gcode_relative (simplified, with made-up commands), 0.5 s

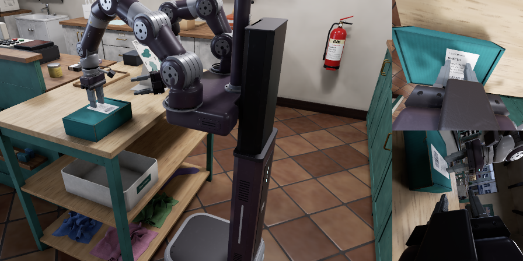R 419 -35 134, 80 59 -12, 13 2 99, 51. L 514 108 96, 0 0 -100, 2 -100 0, 35. Base. Camera -361 971 602, 38 -79 -49, -90 -43 0

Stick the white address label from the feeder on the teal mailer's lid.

T1 G91 G1 X9.6 Y-58.6 Z13.8 A-0.2 B0.0 C1.8 S50.5
T2 G91 G1 X-14.1 Y-0.8 Z-17.4
